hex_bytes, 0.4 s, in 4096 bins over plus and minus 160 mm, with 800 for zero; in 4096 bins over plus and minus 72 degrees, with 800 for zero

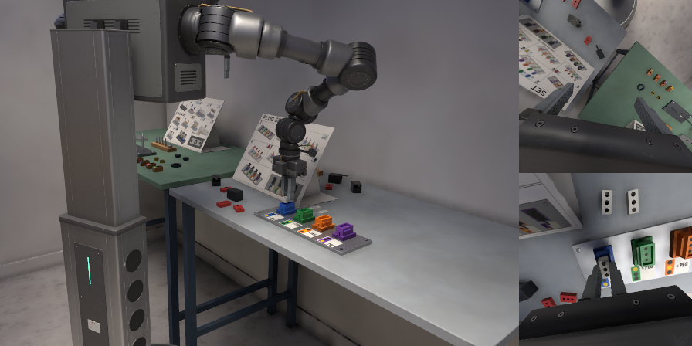R 100 433 1346, 0 100 0, 63 0 -78, 15. L -177 79 1736, 0 100 0, -89 0 46, 110. Base. Camera 503, 1 26 97, 100 -2 0

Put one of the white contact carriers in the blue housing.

7F47FA81E80D7FB800FFF800800800800800800000800800800
